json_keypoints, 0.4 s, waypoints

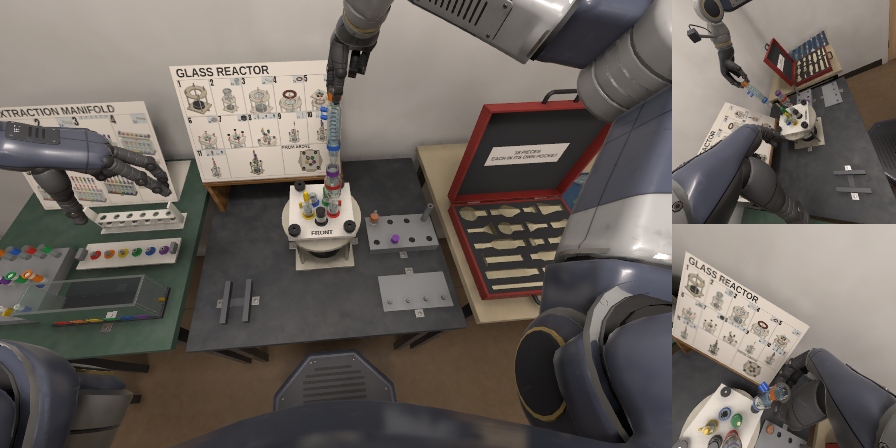R 594 -45 424, -17 17 -97, 98 0 -17, 18, tips 16 30 124, 24 64 125, 6 63 125, -10 42 56, -22 42 51. L 368 297 404, 0 0 -100, -44 90 0, 96, tips 15 11 123, 24 -105 124, 6 -105 125, -10 -40 66, -22 -39 59. Base. Camera 103 -4 719, 53 -5 -84, -8 -100 0
{"right": {"points": [614.6, -65.3, 540.1, 575.2, -45.1, 426.9, 613.1, -45.2, 420.3], "thumb": [15.5, 29.7, 124.2], "index": [24.0, 63.8, 125.3], "middle": [6.2, 62.6, 125.3], "ring": [-10.4, 42.2, 55.9], "little": [-21.9, 41.9, 50.9]}, "left": {"points": [368.4, 297.0, 524.3, 343.1, 348.8, 404.1, 393.8, 244.4, 404.5], "thumb": [15.1, 11.3, 123.3], "index": [23.7, -105.1, 124.4], "middle": [6.0, -105.1, 125.5], "ring": [-9.7, -39.8, 65.7], "little": [-21.6, -39.3, 59.3]}, "base": [0.0, 0.0, 0.000]}

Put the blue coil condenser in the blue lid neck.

{"right": {"points": [561.5, -17.0, 529.5, 540.0, 14.6, 415.1, 561.6, 5.6, 411.0], "thumb": [16.4, 46.1, 119.4], "index": [22.6, 56.0, 122.5], "middle": [5.5, 53.9, 121.6], "ring": [-10.6, 42.5, 55.6], "little": [-21.5, 41.9, 50.9]}, "left": {"points": [368.8, 296.9, 524.0, 343.5, 348.6, 403.8, 394.1, 244.2, 404.3], "thumb": [14.7, 11.3, 123.4], "index": [23.6, -105.2, 125.0], "middle": [6.4, -105.1, 125.4], "ring": [-9.9, -40.0, 65.0], "little": [-21.2, -39.0, 59.3]}, "base": [0.0, 0.1, 0.000]}
